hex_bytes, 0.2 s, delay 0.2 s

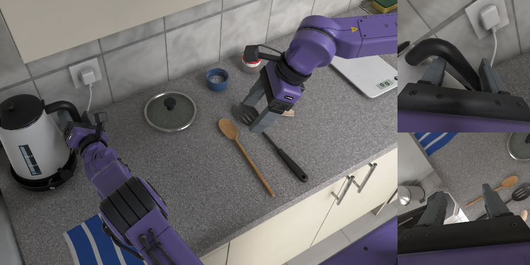R 121 672 580, -44 90 -4, -9 0 100, 66. L -330 846 726, -51 10 85, 68 65 33, 60. Camera 992, 0 79 62, 100 0 0

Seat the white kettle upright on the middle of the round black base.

8018008008008008004BA86E7A17D27CD8218136E6
